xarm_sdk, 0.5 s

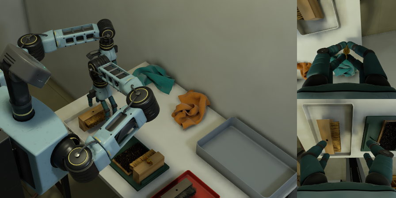R 426 35 141, -1 -1 -100, -13 -99 1, 93, tips 19 -54 131, 19 54 131, -19 54 131, -19 -54 131. L 603 177 146, 0 0 -100, 34 94 0, 0, tips 19 7 131, 19 -6 130, -19 -7 130, -19 6 130. Base. Camera -506 -957 1497, 56 45 -69, 65 -76 2
right.set_servo_cartesian([426.0, 35.3, 141.4, 179.2, 0.4, -7.4])
right.set_gripper_position(705)
right.move_thumb(18.6, -54.4, 131.0)
right.move_index(18.6, 54.4, 131.4)
right.move_middle(-18.6, 54.2, 131.5)
right.move_ring(-18.6, -54.3, 131.3)
left.set_servo_cartesian([603.1, 177.3, 146.0, 179.9, -0.3, 160.4])
left.set_gripper_position(0)
left.move_thumb(18.5, 7.5, 130.9)
left.move_index(18.6, -6.4, 130.2)
left.move_middle(-18.6, -7.3, 129.7)
left.move_ring(-18.6, 6.2, 130.2)
base.move(0.0, 0.0, 0.0)

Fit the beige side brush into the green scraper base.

right.set_servo_cartesian([433.9, 93.2, 104.7, 179.9, 0.0, -7.4])
right.set_gripper_position(704)
right.move_thumb(18.6, -54.3, 131.0)
right.move_index(18.6, 55.3, 131.2)
right.move_middle(-18.6, 55.1, 131.2)
right.move_ring(-18.6, -55.1, 131.1)
left.set_servo_cartesian([603.1, 177.8, 146.0, 179.9, -0.3, 160.4])
left.move_thumb(18.5, -9.7, 122.6)
left.move_index(18.6, 23.4, 109.3)
left.move_middle(-18.6, 22.5, 107.9)
left.move_ring(-18.6, -23.8, 109.2)
